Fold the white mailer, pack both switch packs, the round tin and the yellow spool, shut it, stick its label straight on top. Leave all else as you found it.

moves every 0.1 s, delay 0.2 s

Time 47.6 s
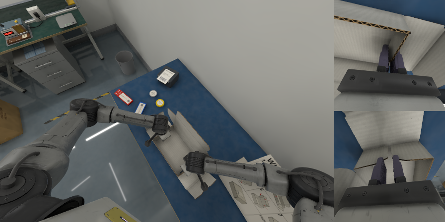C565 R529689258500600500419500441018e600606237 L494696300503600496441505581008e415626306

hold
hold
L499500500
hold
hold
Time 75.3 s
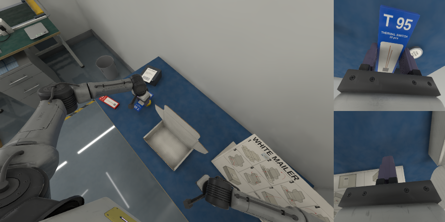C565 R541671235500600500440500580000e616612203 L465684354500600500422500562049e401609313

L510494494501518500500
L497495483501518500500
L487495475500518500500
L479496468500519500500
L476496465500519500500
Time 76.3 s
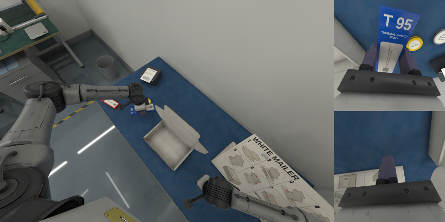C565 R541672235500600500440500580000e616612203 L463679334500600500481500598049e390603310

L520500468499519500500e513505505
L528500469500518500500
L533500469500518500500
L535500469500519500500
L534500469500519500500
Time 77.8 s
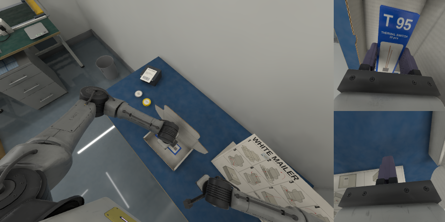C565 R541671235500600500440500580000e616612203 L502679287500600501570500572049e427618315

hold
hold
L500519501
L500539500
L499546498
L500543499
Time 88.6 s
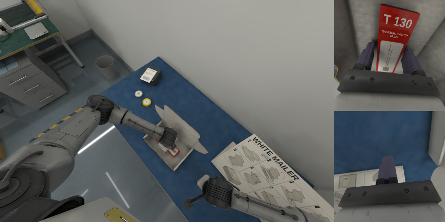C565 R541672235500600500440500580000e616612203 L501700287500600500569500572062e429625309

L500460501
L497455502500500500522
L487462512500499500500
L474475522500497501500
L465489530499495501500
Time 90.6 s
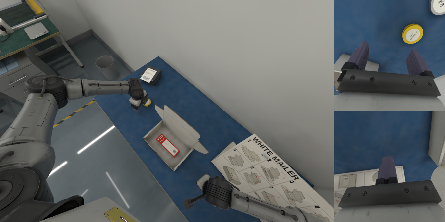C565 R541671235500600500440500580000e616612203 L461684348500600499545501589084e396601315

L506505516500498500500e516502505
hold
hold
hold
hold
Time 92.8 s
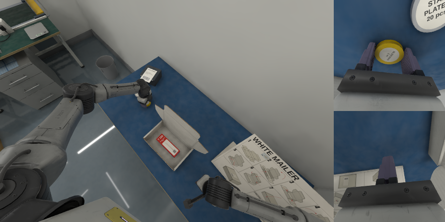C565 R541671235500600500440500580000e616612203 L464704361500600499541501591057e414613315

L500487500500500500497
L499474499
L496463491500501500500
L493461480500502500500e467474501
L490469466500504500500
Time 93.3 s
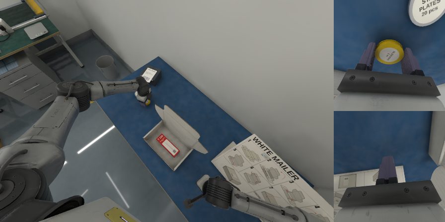C565 R541671235500600500440500580000e616612203 L464697360500600500541501591057e411610316

L488478457500505500500
L488484452499505500500
L492486450499505500500
L502488450500505500500
L512491451500505500500
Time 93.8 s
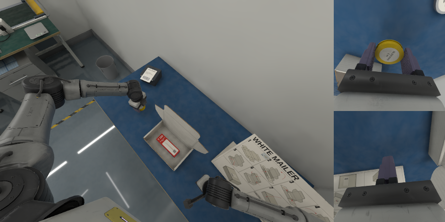C565 R541671235500600500440500580000e616612203 L459682340500600500548500588057e393599314

L523495454499506500500
L530498458499506500500e519510506
L535499462499505500500
L538500465500505500500
L539501465500505500500
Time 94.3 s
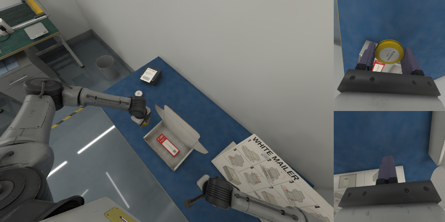C565 R541672235500600500440500580000e616612203 L469679315500600500557500582057e392601312

L539501464499505500500
L539501465499505500500
L539500466500505500500
L539500466500505500500e545516501
L538501466500504500500
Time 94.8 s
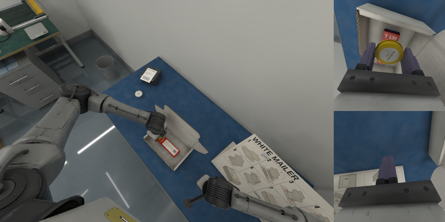C565 R541672235500600500440500580000e616612203 L490679296499600500564501577057e412612315

L532500471500504500500
L524500478500503500500
L513500488
L504500497500501499500
hold
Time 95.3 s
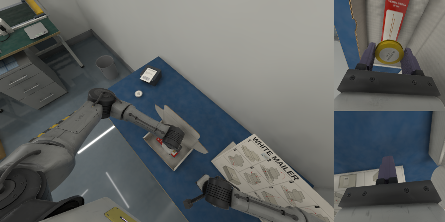C565 R541671235500600500440500580000e616612203 L507679281499600500569501572057e433619314

hold
hold
hold
L500524500
L500545500
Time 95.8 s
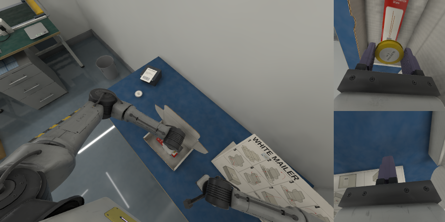C565 R541671235500600500440500580000e616612203 L508679280500600500570500572057e434620314

L500544499
L500531500500500500513
L500516501
L500505500
hold
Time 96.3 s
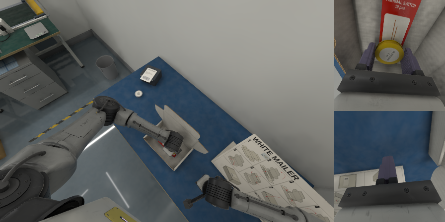C565 R541671235500600500440500580000e616612203 L508697281500600500570501572057e435626309

hold
hold
L500486500
L500471501500500500512
L497459504e496481514
L491455508500499500500
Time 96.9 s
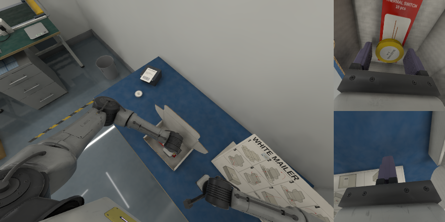C565 R541671235500600500440500580000e616612203 L508695280500600500570500572070e435626309

L478469520500497501500
L465488531500496501500
L459498536500495500500
L458500537500495500500
L459501536500496500500
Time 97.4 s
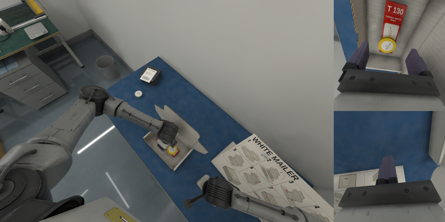C565 R541671235500600500440500580000e616612203 L499678289499600500567500574082e424616316

L460501537500496500500
L460501539500495500500
L462502540500495500500
L466504542500495500500e475482496
L470504545500495500500
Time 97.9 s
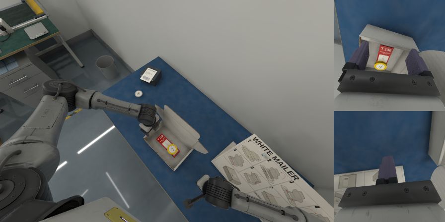C565 R541671235500600500440500580000e616612203 L476678309500600500560500580082e400605314

L475505548500495500500
L478507550500495500500
L483508551500495501500
L486508552500496501500
L487508552501496500500
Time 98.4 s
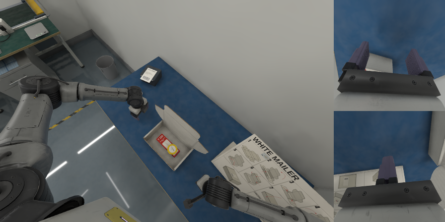C565 R541671235500600500440500580000e616612203 L461681334500600499552501585082e391599313

L487509553501495500500
L487509552501495500500
L488508551501496500500
L490507543500496500500
L492506533500497500500
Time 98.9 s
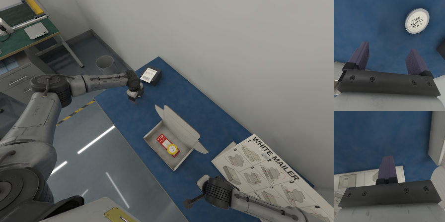C565 R541671235500600500440500580000e616612203 L454685360500600499545501589082e399601316

L496503518
L499501505
hold
hold
L500522501e514509500
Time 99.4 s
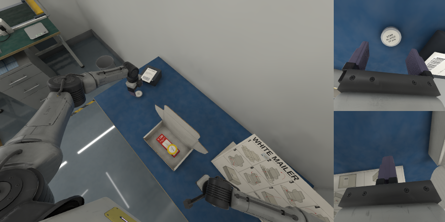C565 R541671235500600500440500580000e616612203 L449688378500600499541501591082e408604318

L499541503501500500500
L500541500
L500529499
L499515501
hold
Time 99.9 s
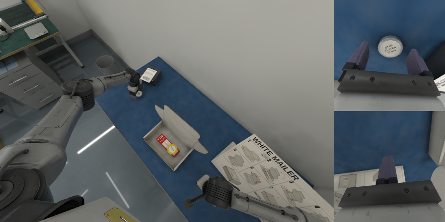C565 R541671235500600500440500580000e616612203 L449701378500600500541500591082e417611317

hold
L500500500500500501471
L500500500
hold
hold
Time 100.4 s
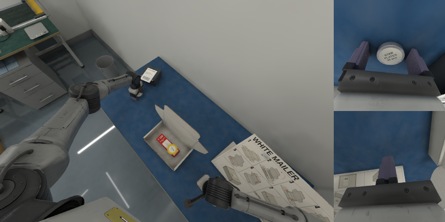C565 R541671235500600500440500580000e616612203 L449705378499600500541500591082e420614316

hold
hold
hold
hold
L500498500
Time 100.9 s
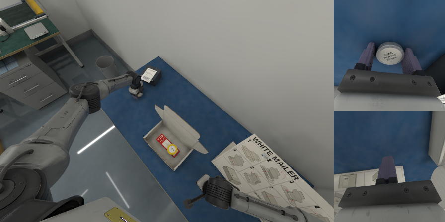C565 R541671235500600500440500580000e616612203 L449705378499600500541500591056e420614316

L500487500
L501474499
L502465491500501500500
L504464479500502500500
L508472465500503499500
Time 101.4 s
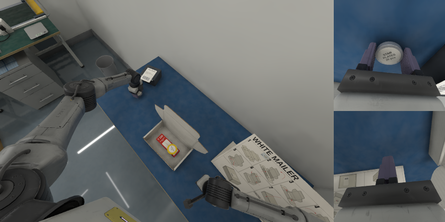C565 R541671235500600500440500580000e616612203 L449699378499600500541500591055e415610317

L511484456500504499500e469484495
L513490451499505500500
L513491451499505500500
L513491451499505500500
L513491451499505500500
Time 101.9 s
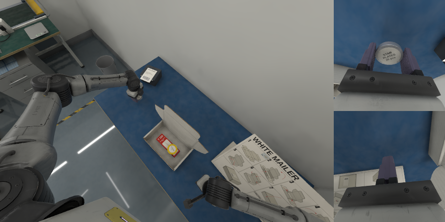C565 R541671235500600500440500580000e616612203 L454686359499600501547499588055e397600315

L514492451500505500500
L516493452500505500500
L519494453499505500500
L523494454499506500500
L527496457499506500500e515508505
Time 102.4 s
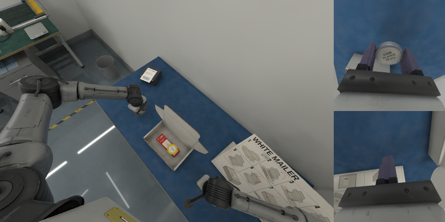C565 R541671235500600500440500580000e616612203 L461681333499600501555499584055e391599313

L530497460500505500500e522511506
L534498463500505500500e528515506
L536500465499505500500e532517506
L538501466499505500500e537518505
L537501468500505500500e538517503
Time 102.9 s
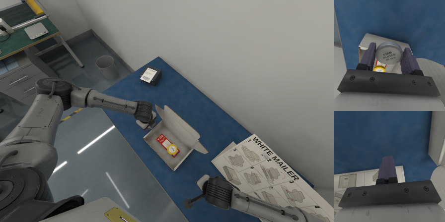C565 R541671235500600500440500580000e616612203 L474679312499600501562499578055e400605315

L532501472500504499500
L524501479500503499500
L513500488
hold
hold
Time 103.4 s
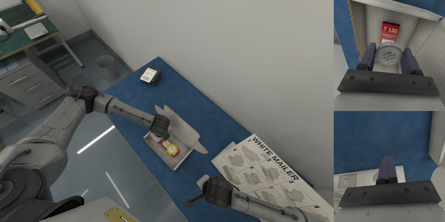C565 R541672235500600500440500580000e616612203 L494680294500600501569499572055e418613316

hold
hold
hold
L500523500
L500545500
L500544498
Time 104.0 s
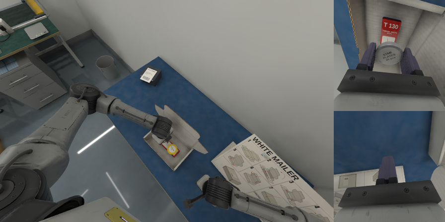C565 R541672235500600500440500580000e616612203 L495680293500600501569499572055e419614316

L500531499500500500513
L500516501
hold
hold
hold
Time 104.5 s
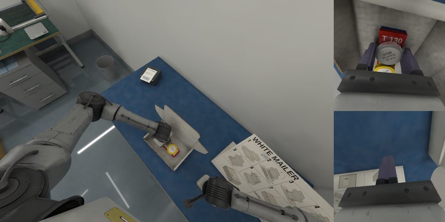C565 R541672235500600500440500580000e616612203 L495698293500600500569500572055e422622311

hold
hold
hold
L500487500
L499472501
L498460502499498500500
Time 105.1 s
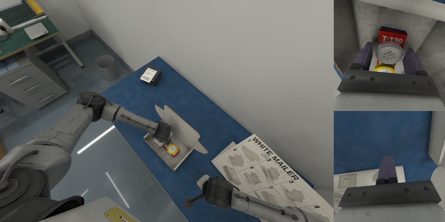C565 R541672235500600500440500580000e616612203 L495697293500600501569500572068e421622311

R499498502 L496456503499495501460e492479512
R495491507500499500500 L492465506497490501460
R489482515501498499500 L488478510495485500460
R483474523501497499500 L486488511495482500500
R479468527501496499500 L486492510495482500460
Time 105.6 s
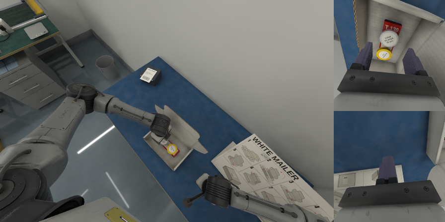C565 R540669237500600500440500580000e615612205 L493677295500600497561502579065e417613316

R479466529501496498500 L487493510495482500460
R478466530501496498500e481486546 L486493511495482500460
R478466529501496499500 L486494511495483500467
R479465529501496499500 L487494510495483500500
R480467530501496498500 L487493510495482500500
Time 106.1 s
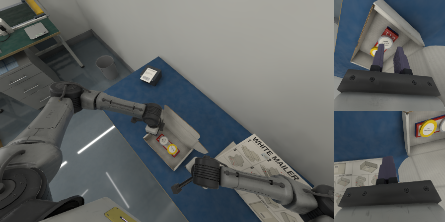C565 R529651252503600502434500575000e607608226 L485673301502599488531511595020e406609315

R480468533502496498500 L487493511495482500500
R482471537502497498500e480469534 L487493511496482500500
R486475539502498498500e482462531 L487493510496483500500
R490479543503499498500e484469524 L487493510495483500500
R492483546503499498500 L487494511495482500500
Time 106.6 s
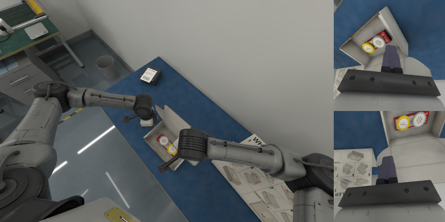C565 R518634270506600505429500571000e596596246 L478669306508598481498519598000e396605312

R494488548502499498500 L487493511495482500500
R497493548502500498500 L487493511495483500500
R500502540 L488493511495483499500
R501508530 L488493511495482500500
R501507516501500500500 L490493513495482500500
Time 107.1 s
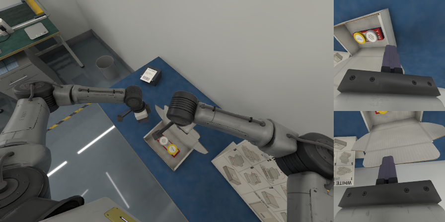C565 R515627295510599509428501570000e586585257 L471665312515596476466528590000e387601309

R501503505 L493493516494483499500
R501501500 L498492520493483498500
L504492524493484498500
L518493530493489497500e516503510
L531495533493494495500e529508516
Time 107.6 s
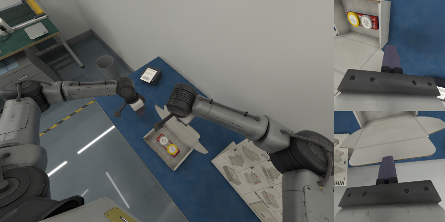C565 R515629301510599510428500570000e583586259 L467661321526592471440538570000e381597307

L533497530495498495500
L526498523497499496500
L513499512498500498500
hold
L500500500
